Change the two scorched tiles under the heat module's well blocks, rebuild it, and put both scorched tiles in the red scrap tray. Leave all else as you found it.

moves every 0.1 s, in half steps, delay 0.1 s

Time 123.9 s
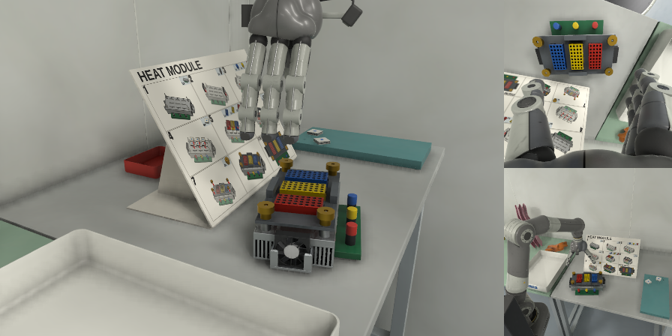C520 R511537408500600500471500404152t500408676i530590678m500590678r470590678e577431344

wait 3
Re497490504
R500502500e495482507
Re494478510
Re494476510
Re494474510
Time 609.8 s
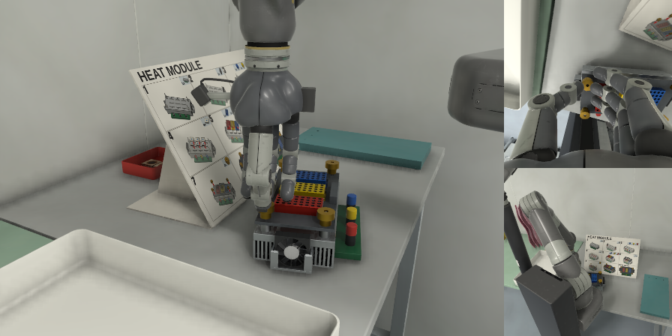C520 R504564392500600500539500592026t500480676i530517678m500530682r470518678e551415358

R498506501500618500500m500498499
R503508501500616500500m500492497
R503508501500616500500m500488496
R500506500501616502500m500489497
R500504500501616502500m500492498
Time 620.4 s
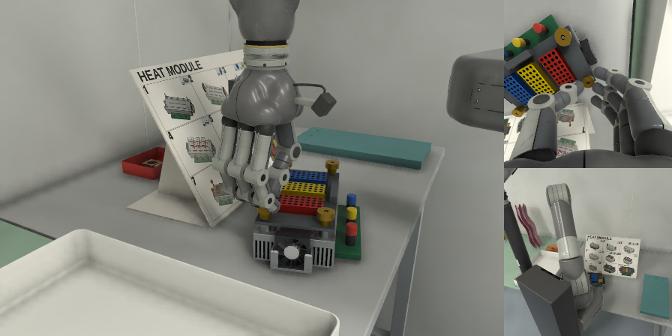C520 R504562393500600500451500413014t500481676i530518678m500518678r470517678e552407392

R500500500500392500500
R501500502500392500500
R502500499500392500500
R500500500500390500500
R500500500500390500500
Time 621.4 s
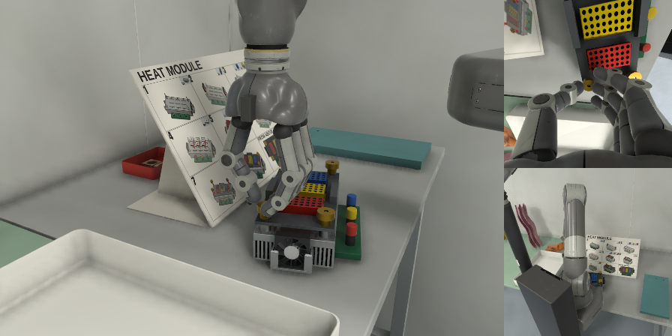C520 R504563392500600500591500458013t500481676i530518678m500516676r470517678e551409408

hold
Rm500502503
R496510502501510502500
R496510502501550502500m500503504
R498510501500592500500
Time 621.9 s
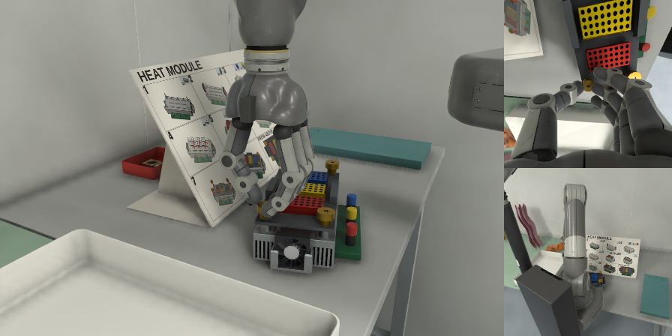C520 R504563392500600500587500451013t500481676i530518678m500517676r470517678e551409407

R498510501500612500500m500503504
R496512502501616502500e493500450
R496512502503618501500m500504504
R496512502503618501500
R496512504503616501500m500505504
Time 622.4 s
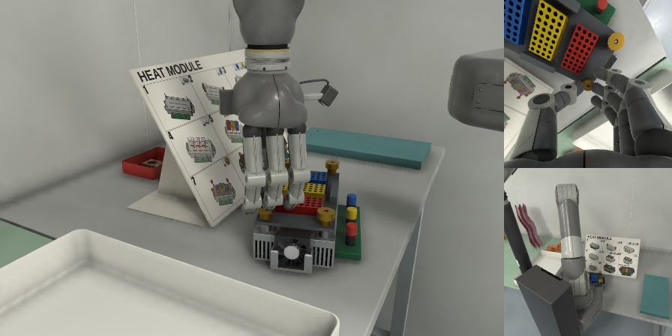C520 R504563392500600499502499400011t500481676i530518678m500515677r470517678e551407396

R498512505502616499500m500506504
R500512504502616499500m500507504
R499512503502616499500
R499512503502616499500m500508504e492510448
R501512502502618499500m500509504
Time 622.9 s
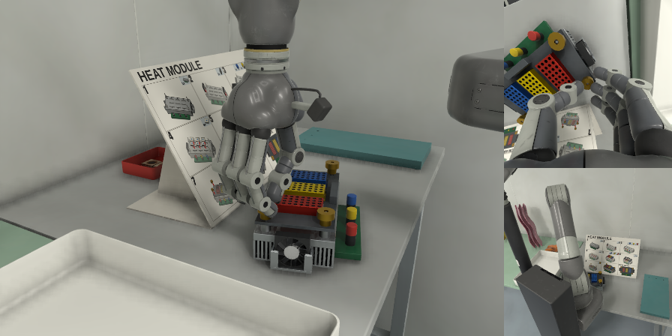C520 R504563392500600499413499451011t500480676i530518678m500514677r470517678e551408386

R501512502502618499500m500510504
R501508502502616499500m500506501
R497506499500616500500m500498498
R496506496500616500500m500495497
R495506498501616502500e498516443
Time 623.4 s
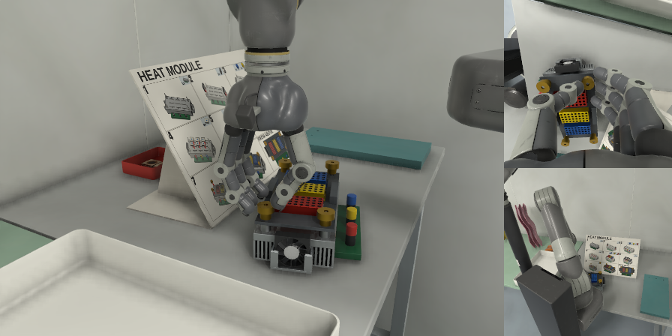C520 R504564393501600499416501554019t500480676i530518678m500522680r470517678e550410374

R496506500501616502500m500496498
R496504500503616501500
R496506502503616501500
R496506502501618502500m500497499
R496504502501616502500
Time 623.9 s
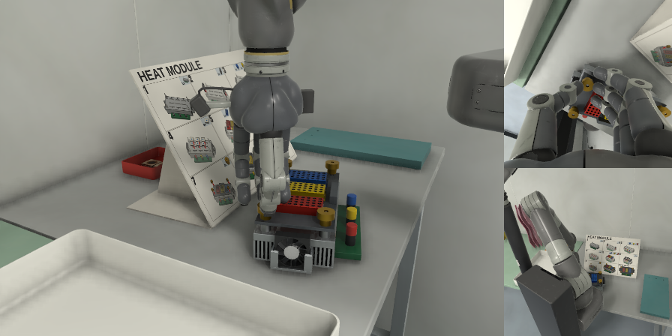C520 R504564392501600499509500600016t500480676i530518678m500519678r470517678e551415359

R496504502503616501500e499536436
R496504502502616499500
R496504502501616502500m500497500
R497504504501616502500e501548435
R497504504502616499500m500496499
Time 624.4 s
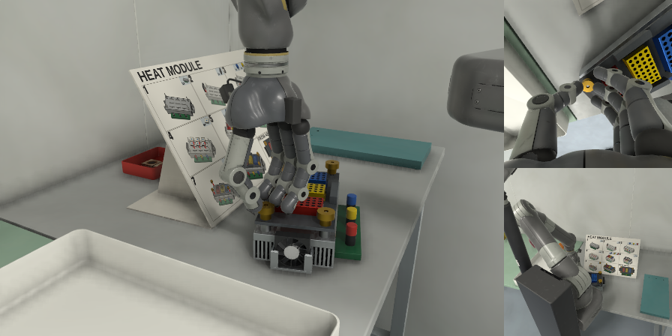C520 R504564392500600499592500539017t500479676i530518678m500519678r470517678e551425343

R496504502502616499500t500502500m500495499
R496504502501616502500
R498502501501608502500t500503500
R496500502500568500500m500493499
R496496502500522500500m500493498
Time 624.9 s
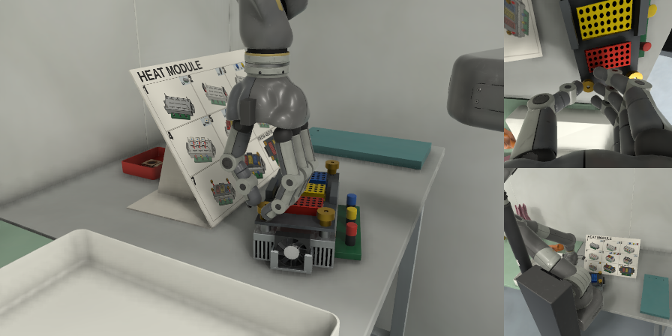C520 R504564392500600500582500443017t500479677i530518678m500520679r470517678e552436330

R496490502501484502500
R497486499501456502500t500502499m500492497
R497490499498426501500t500500499m500493498
R498496501498402501500m500498499
R498498501500392500500m500503501
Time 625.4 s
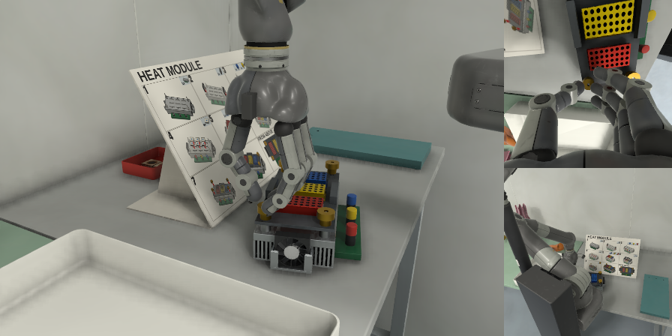C520 R504562392500600499598500478008t500482676i530518678m500513677r470517678e553428337

R500498500501390502500t500499500m500505501
R500500500500392500500m500504501
R501500502500392500500
R500498500500390500500
R502498499500390500500e501472551
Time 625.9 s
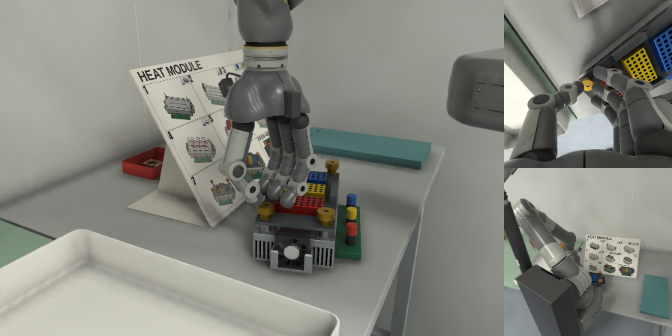C520 R504562393500600500567500574013t500481676i530518678m500517678r470517678e552417353

R500500500500392500500
R500500500500392500500
R500500500500392500500
R500500500500390500500
R500498500500390500500
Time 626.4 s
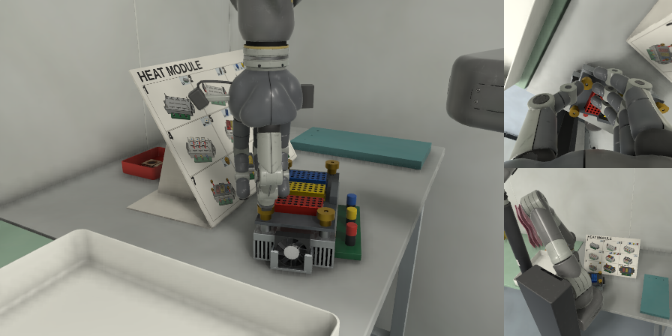C520 R504562393500600501469499595013t500481676i530518678m500517678r470517678e552411367

R500498500499392498500e500488545
R501500502499392498500
R500500500498392501500
R500500500498392501500
R501500502500392500500e497494535
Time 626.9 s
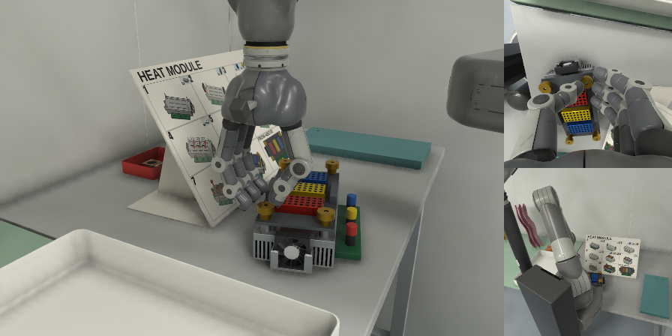C520 R504562392500600500402500521013t500481676i530518678m500517678r470517678e552408380

R500500500500392500500
R500500500500390500500
R501500502500390500500
R500500500500392500500
R500500500500392500500
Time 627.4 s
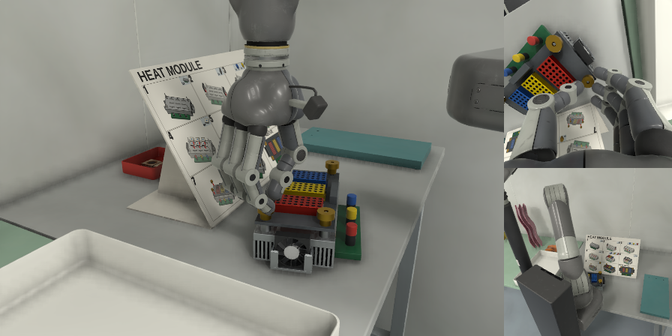C520 R504562393499600500434500425013t500481676i530518678m500517678r470517678e552407391

R500500500500392500500e500502531
R501500502500392500500
R502500499500392500500
R500500500500392500500
R500500500500392500500
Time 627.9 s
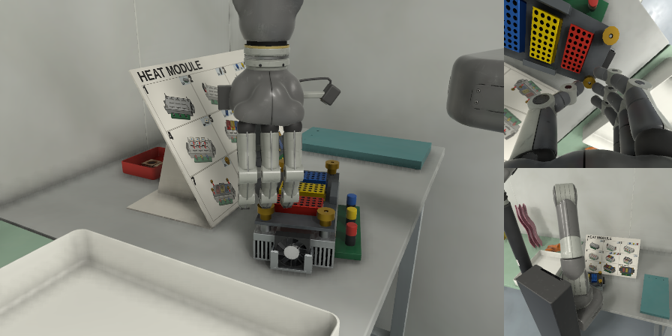C520 R504562392500600500532500405013t500481676i530518678m500517678r470517678e552407401

R500500500500390500500
R500502500500398500500e498506528
R500510500500438500500
R502518499500480500500
R501516502
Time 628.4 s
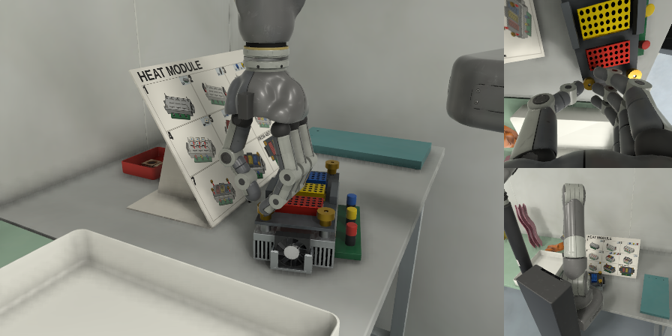C520 R504563392500600500591500458012t500481676i530518678m500516676r470517678e551408407

Rm500502503
Rm500503504
hold
R497514504501510502500m500504504
R497514504501548502500m500505504
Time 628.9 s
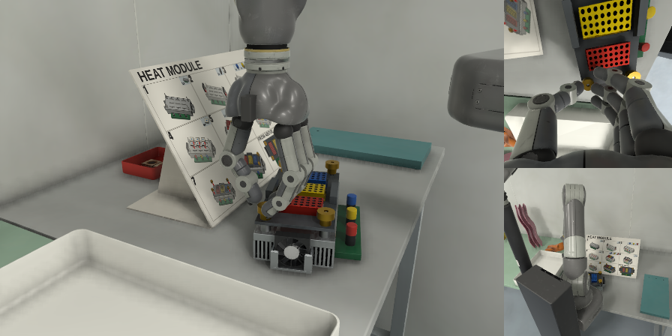C520 R504563392500600500590499457011t500481676i530518678m500515676r470517678e551409407

R496514502500592500500m500505505
R496514502500612500500m500505505
R496514502503614501500m500506505
R496516502503614501500m500507505
R496516502503616501500m500507505e488504450
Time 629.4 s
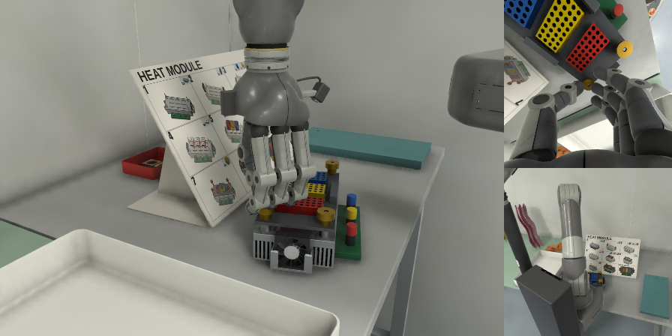C520 R504563392501600499525499403011t500481676i530518678m500515677r470517678e551408399

R496516504503616501500m500508506e489506447
R497516504502616499500m500509506e489508452
R500516504502616499500m500511506
R500516504502614499500
R500516504504614498500m500514506
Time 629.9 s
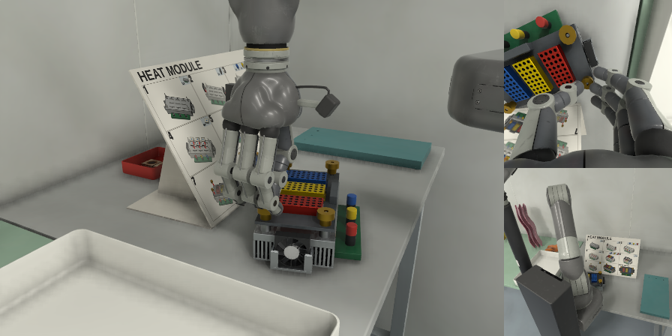C520 R504563392499600499427499432009t500481676i530518678m500513677r470517678e551407388

R500516504503616496500m500515506
R501516502501616497500m500516506
R501516502502614499500m500517506e489516447
R501516502502614499500m500519506e489518443
R501516502501616497500m500520507
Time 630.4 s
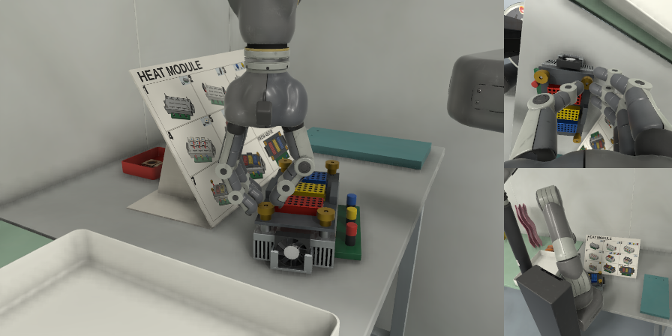C520 R504563392499600499405499531008t500481676i530518678m500512677r470517678e551409375

R499516503501616497500m500521507
R499514503501614497500m500522507
R501514502500614500500m500523507
R498506501501614502500m500495498e496524444
R496506502500614500500t500499501m500486495
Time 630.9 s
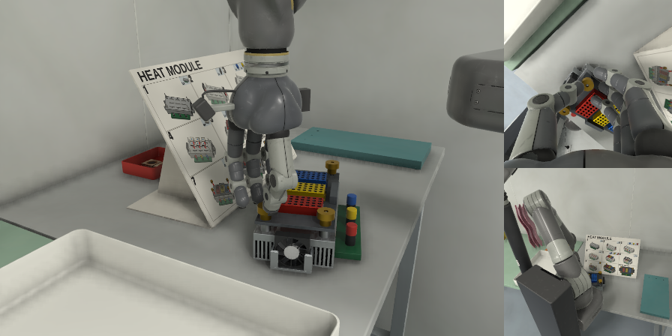C520 R505564392500600499482501598029t500481675i530518678m500533683r470517678e551414361

R492506502502614499500
R493506504503616501500m500492497
R497502504503614501500
R499502503500614500500t500502500m500495499e502542436
R498502501501614502500t500503500m500495499
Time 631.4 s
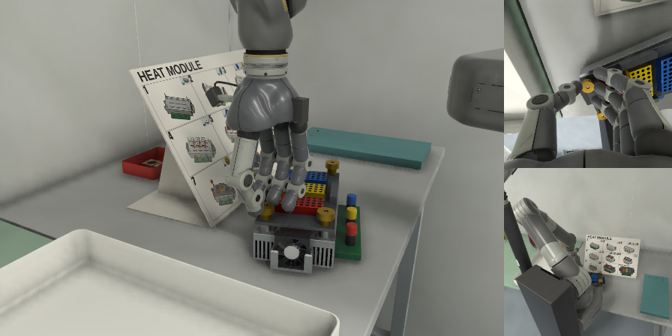C520 R504565393501600499578500563020t500478677i530518678m500521679r470517678e551423346

R500502500503614501500m500495499
R499500498500614500500t500504499m500494498
R498500496500614500500
R496500493500606500500t500504499m500493498
R496498496501566502500t500504499m500492498
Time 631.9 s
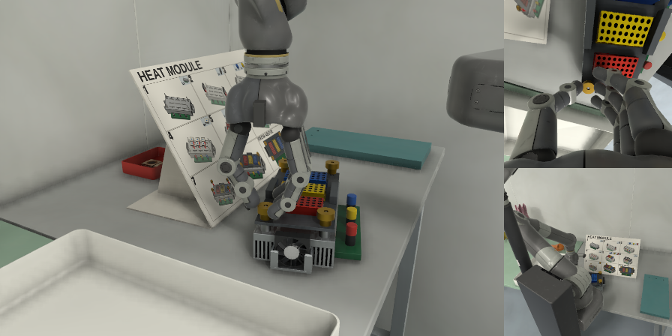C520 R504565393501600500593499463019t500479677i530517678m500521679r470517678e552436331

R497494499499526503500t500504498m500491497
R497488499
R496486500t500504498m500490497
R496490500t500501499
Rt500499500m500495498
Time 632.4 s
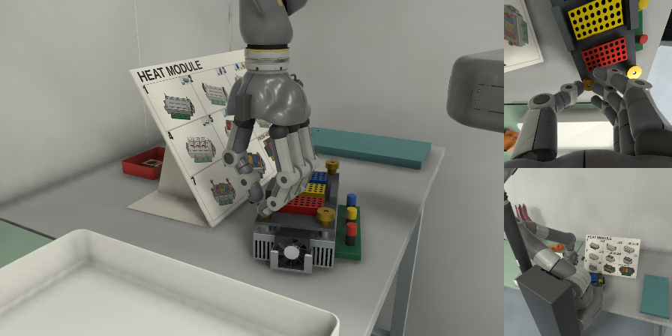C520 R504563393500600500584500445011t500482675i530517678m500517678r470517678e554435330

Rt500498501m500501500
Rm500505501
R500496500500498500500m500505502
R504484504500490500500
R509472509500478500500
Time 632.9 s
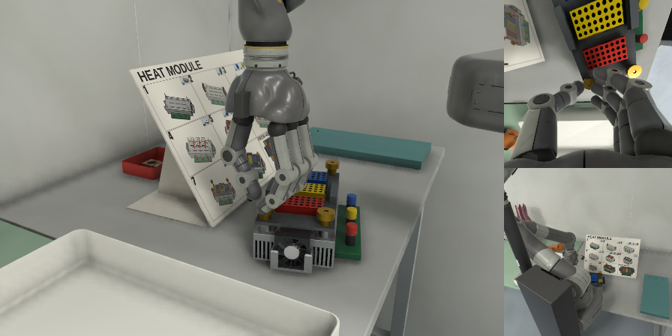C520 R504562393500600500585500447012t500481676i530517678m500516678r470517678e554434331

R518478522500450500500
R526492534500422500500
R530500541500408500500
R532500542500404500500
R534500541500402500500
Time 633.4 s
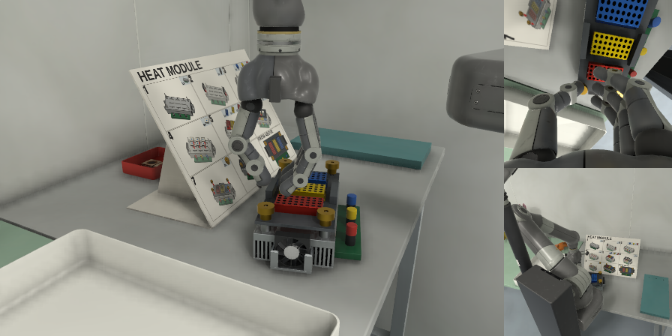C520 R510558401500600500600500507013t500481676i530517678m500517678r470517678e554419347

R532500542502402499500
R531500543502404499500
R531498540500404500500e504464574
R531498540500402500500
R534500541500402500500
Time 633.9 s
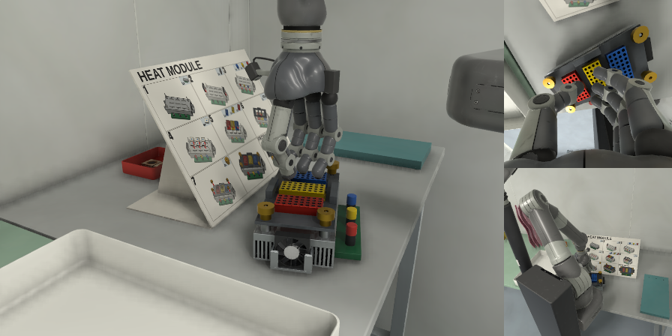C520 R519558412500600500553500585013t500481676i530518678m500517678r470517678e555408369

R532500542500404500500
R532500542500404500500
R532500542502402499500
R531500540500402500500
R531500540499404498500
